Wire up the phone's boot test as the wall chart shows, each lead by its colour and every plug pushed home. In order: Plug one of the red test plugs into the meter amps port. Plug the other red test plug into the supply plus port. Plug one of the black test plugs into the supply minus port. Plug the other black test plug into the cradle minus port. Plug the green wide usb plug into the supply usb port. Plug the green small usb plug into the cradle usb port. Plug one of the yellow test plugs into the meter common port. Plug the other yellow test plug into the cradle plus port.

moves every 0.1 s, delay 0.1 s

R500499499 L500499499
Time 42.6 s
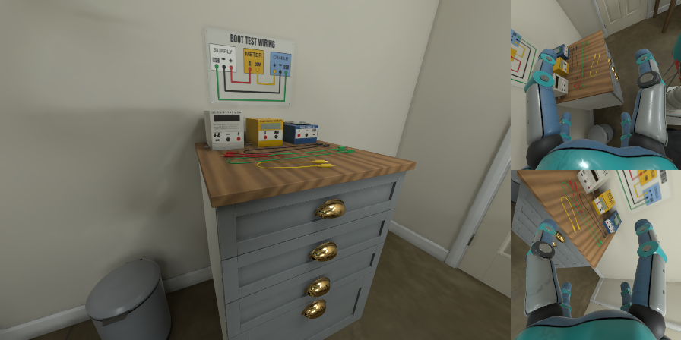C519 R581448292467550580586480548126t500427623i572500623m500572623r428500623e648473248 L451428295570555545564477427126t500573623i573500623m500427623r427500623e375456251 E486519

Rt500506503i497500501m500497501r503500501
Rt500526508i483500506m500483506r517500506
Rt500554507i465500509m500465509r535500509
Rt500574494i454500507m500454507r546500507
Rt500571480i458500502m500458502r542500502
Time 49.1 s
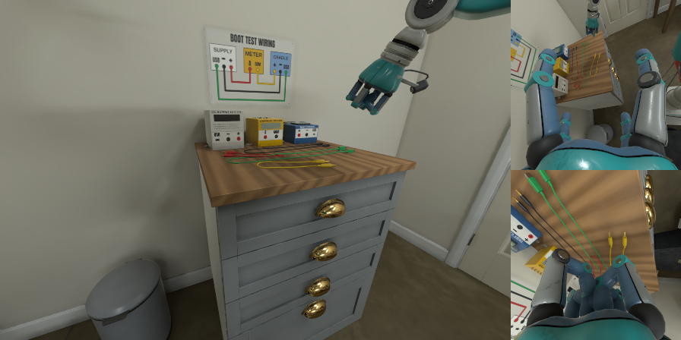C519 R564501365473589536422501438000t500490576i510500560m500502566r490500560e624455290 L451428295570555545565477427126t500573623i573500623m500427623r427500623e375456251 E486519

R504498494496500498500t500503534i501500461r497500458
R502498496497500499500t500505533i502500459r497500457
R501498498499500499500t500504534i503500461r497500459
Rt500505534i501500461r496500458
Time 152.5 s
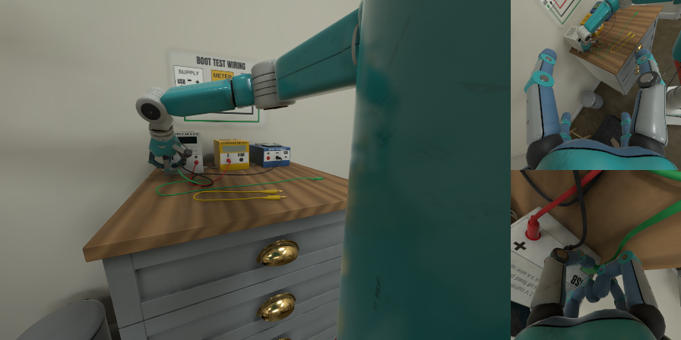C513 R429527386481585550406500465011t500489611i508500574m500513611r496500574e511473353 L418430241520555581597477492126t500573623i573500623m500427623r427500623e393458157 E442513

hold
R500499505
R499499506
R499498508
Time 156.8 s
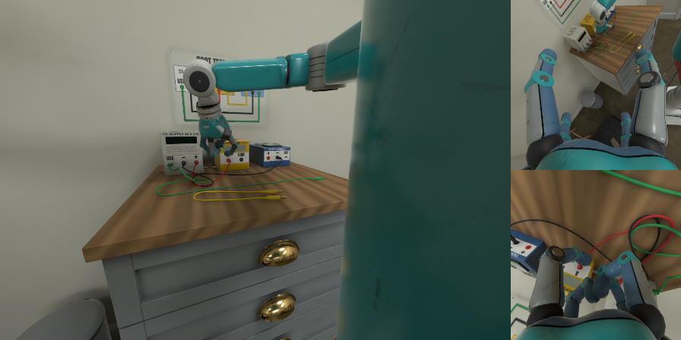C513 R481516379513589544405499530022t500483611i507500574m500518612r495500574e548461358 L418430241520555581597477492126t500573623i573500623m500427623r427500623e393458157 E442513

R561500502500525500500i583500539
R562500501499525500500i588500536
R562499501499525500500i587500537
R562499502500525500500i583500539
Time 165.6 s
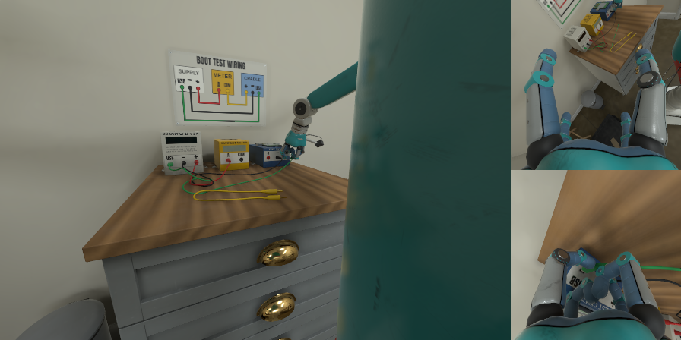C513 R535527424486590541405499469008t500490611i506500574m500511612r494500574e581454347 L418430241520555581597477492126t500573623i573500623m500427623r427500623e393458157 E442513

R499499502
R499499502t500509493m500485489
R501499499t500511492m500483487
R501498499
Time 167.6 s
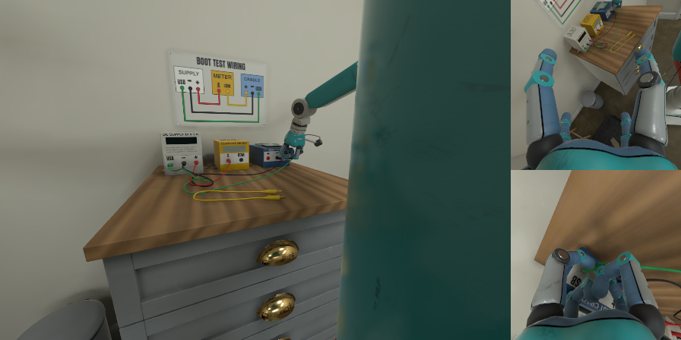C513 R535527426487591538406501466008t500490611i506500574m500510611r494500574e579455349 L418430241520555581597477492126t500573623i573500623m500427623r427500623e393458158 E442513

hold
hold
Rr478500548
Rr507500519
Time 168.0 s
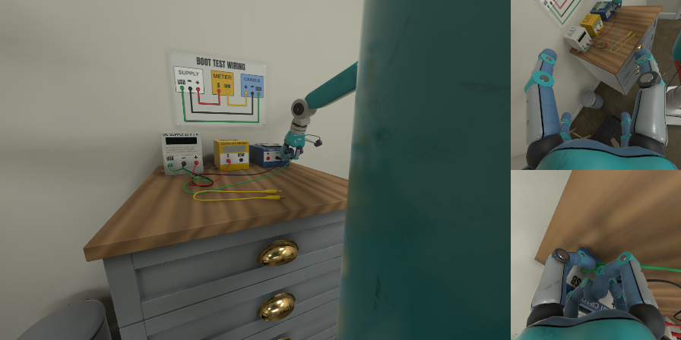C513 R535527426487591539406501466007t500490611i506500574m500511612r494500574e579455349 L418430241520555581597477492126t500573623i573500623m500427623r427500623e393458158 E442513

Rr509500497
Rr510500496
Ri566500548r510500496
Rr509500496
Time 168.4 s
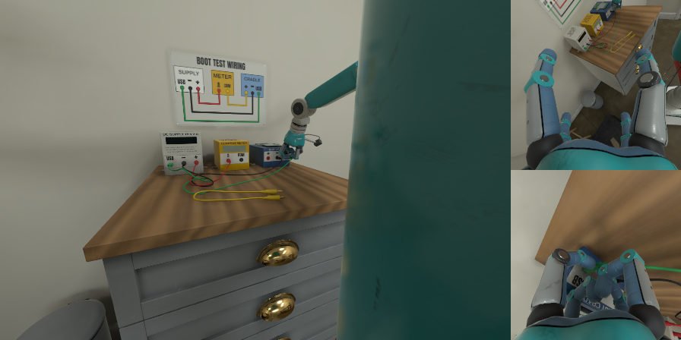C513 R535527427487591538406500466008t500490611i510500573m500511612r499500573e579455349 L418430241520555581597477492126t500573623i573500623m500427623r427500623e393458157 E442513

Rr510500496
Rr509500495
Rr509500495
Rr509500495
Rr509500495
Rr509500495
hold
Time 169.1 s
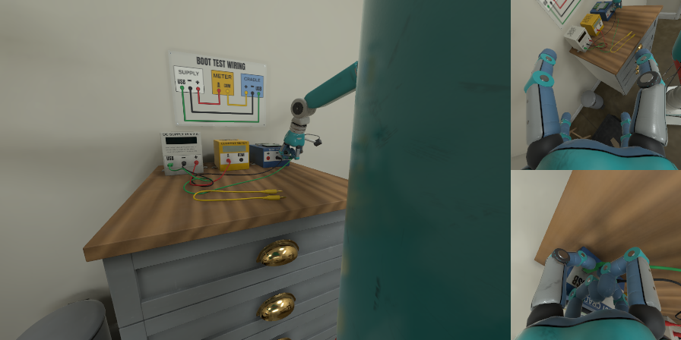C513 R535527427487592538406500466007t500491611i514500572m500511612r502500572e579455349 L418430241520555581597477492126t500573623i573500623m500427623r427500623e393458157 E442513

R497499507
R496499509
hold
Rr509500495
hold
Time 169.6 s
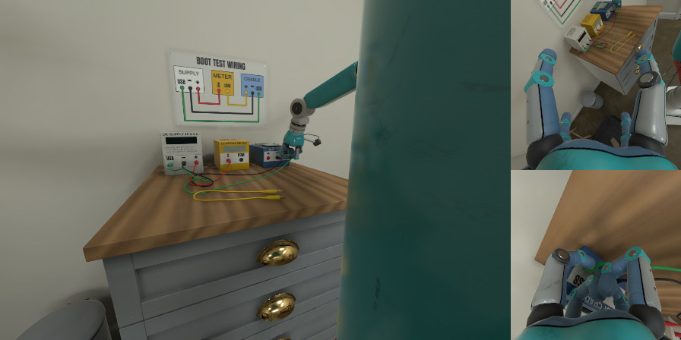C513 R534527428487592538406500466008t500490611i514500572m500511612r503500572e578456349 L418430241520555581597477492126t500573623i573500623m500427623r427500623e393458158 E442513

Rr509500495
hold
R498499503
R499499501
R499499500
R499499499
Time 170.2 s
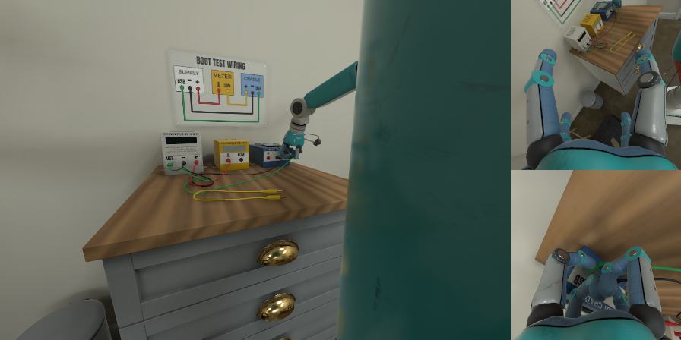C513 R535527427487592538406500466007t500490611i515500572m500511612r503500572e579455349 L418430241520555581597477492126t500573623i573500623m500427623r427500623e393458157 E442513

hold
hold
R500499499t500510493i522500552m500485489r506500495
Rt500501499i499500531m500500501r503500497
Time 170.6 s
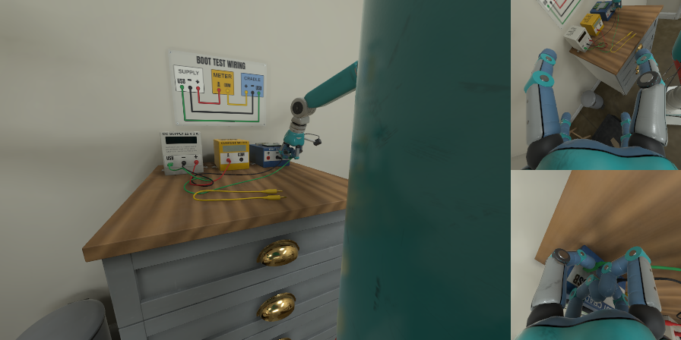C513 R534527427486591538406500466008t500489611i514500572m500510612r503500572e579455348 L418430241520555581597477492126t500573623i573500623m500427623r427500623e393458157 E442513

Rt500500499i496500505m500502500
Rt500498499i499500499m500504500
Rt500497500i500500499m500505500r505500499
Rt500496500i498500515m500505500r504500517
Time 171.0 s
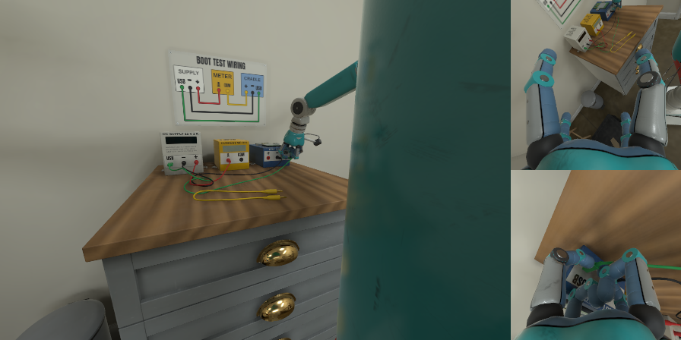C513 R534527427486591538406500466013t500487611i514500567m500513612r502500566e579455348 L418430241520555581597477492126t500573623i573500623m500427623r427500623e393458157 E442513

Rt500496500i511500544r478500552
Rt500498500i545500555m500502499r436500558
Ri570500545r415500546
R500498499i571500544r394500524
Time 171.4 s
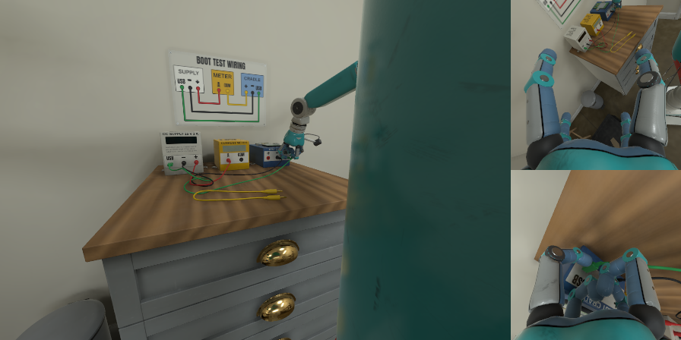C513 R534527426486591538406500466018t500484611i511500574m500516611r500500574e579455348 L418430241520555581597477492126t500573623i573500623m500427623r427500623e393458157 E442513

R501495496i578500540r388500515
R502492493i577500541r384500505
R504489491t500501500i584500536r393500520
R505485490i578500541r406500535
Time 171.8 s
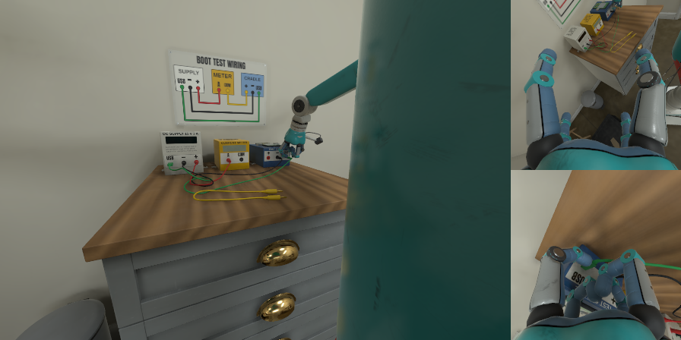C513 R535524424486591538406500466019t500484611i510500574m500516611r498500574e581453346 L418430241520555581597477492126t500573623i573500623m500427623r427500623e393458157 E442513

R505481487498501500500i582500538m500499500r410500538
R505477481495502499500i581500539r411500539
R501480473495508499500
R493488466497519499500i579500541
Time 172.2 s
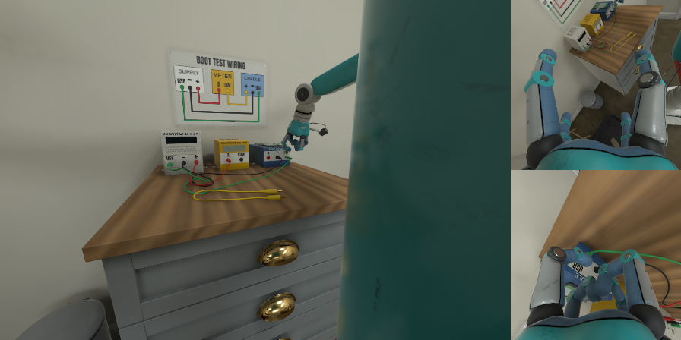C513 R537516416489593534404500471017t500485611i510500574m500515611r498500574e586449342 L418430241520555581597477492126t500573623i573500623m500427623r427500623e393458157 E442513

R486496462500527500500i585500536
R483500462502530501500i584500536
R483501462502530501500
R482501462501531500500i584500537
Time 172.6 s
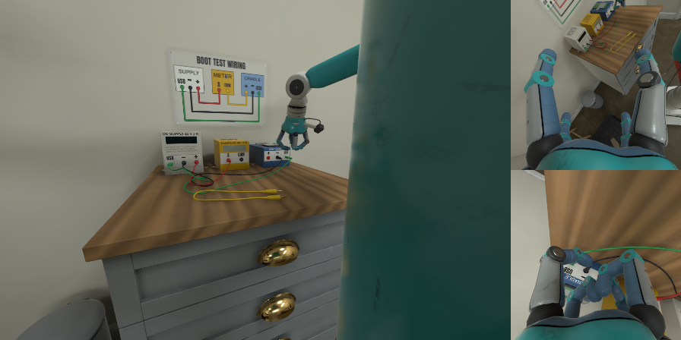C513 R530516399505593537401500513017t500485611i510500574m500515611r498500574e587448341 L418430241520555581597477492126t500573623i573500623m500427623r427500623e393458157 E442513

R482501462501531500500
R482501462502531500500i584500536
R483501462502531500500i584500537
R482501461501531500500
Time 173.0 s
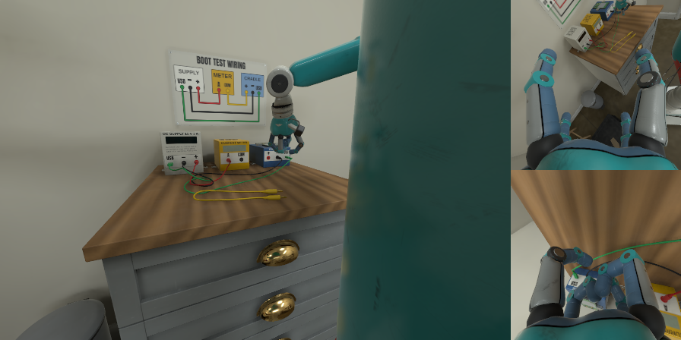C513 R523516383522591534417500555017t500485611i510500574m500515611r498500574e580451347 L418430241520555581597477492126t500573623i573500623m500427623r427500623e393458157 E442513

R482501462501531499500i585500536
R482501462501531499500i584500537
R483502462500531499500e470509514
R483503461500531499500i584500536
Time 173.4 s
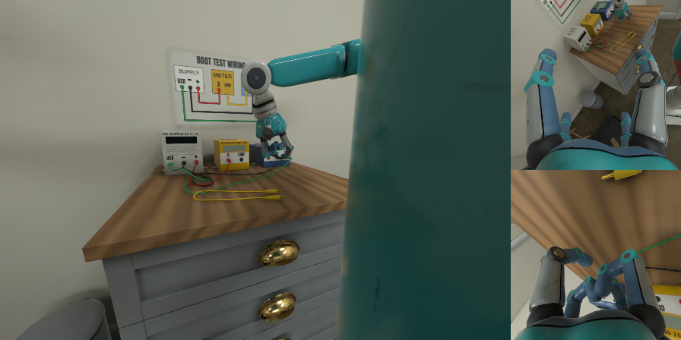C513 R516517366537590521450500586017t500485611i510500574m500515611r498500574e568456353 L418430241520555581597477492126t500573623i573500623m500427623r427500623e393458157 E442513

R484505465501528498500i584500537
R487510470500524498500
R490512478500519499500i585500536
R494513484500514500500i584500537
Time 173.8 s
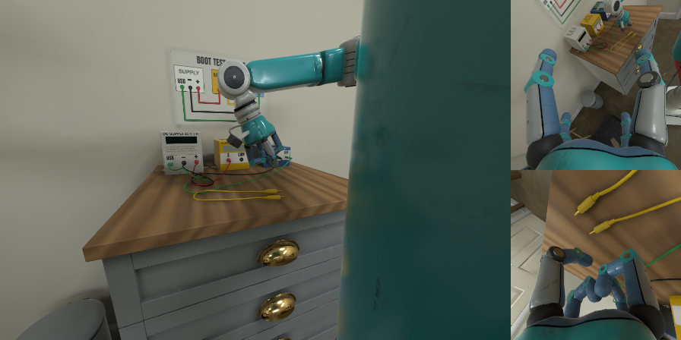C513 R511521353545589508484500599017t500485611i510500574m500515611r498500574e558461357 L418430241520555581597477492126t500573623i573500623m500427623r427500623e393458157 E442513

R497509490500508500500
R499503495i585500536
Ri584500537
hold
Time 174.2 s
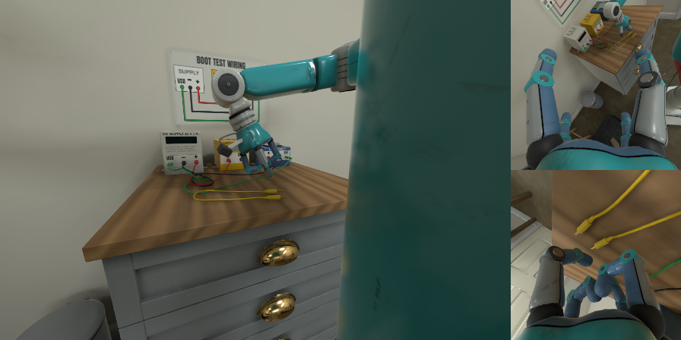C513 R510524350545589504491500600017t500485611i510500574m500515611r498500574e556462358 L418430241520555581597477492126t500573623i573500623m500427623r427500623e393458157 E442513

Ri585500536
R501502500t500499499i586500535m500498499r406500535
R500507499500501500500t500502498i584500537m500495497r408500537
R499513498t500499499i587500534m500499499r406500535
R499518498500502501500t500501499i585500536m500496498r408500537
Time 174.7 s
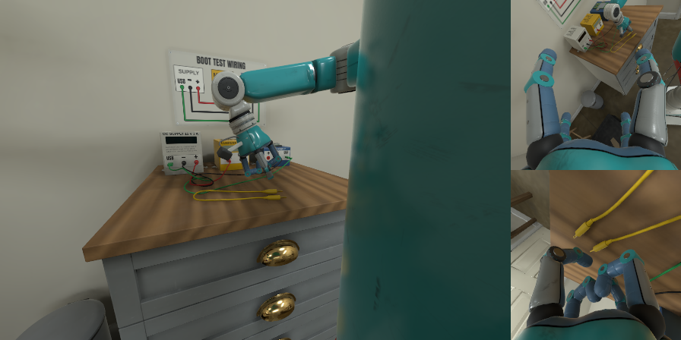C513 R509527350545589504491500600014t500485610i509500574m500512609r497500574e555464358 L418430241520555581597477492126t500573623i573500623m500427623r427500623e393458157 E442513

R499520499t500503498i580500540m500494497r414500540
R499518501t500504498i575500543r419500544
R500514502t500499502i585500537m500504503r411500538
R500509502r415500539
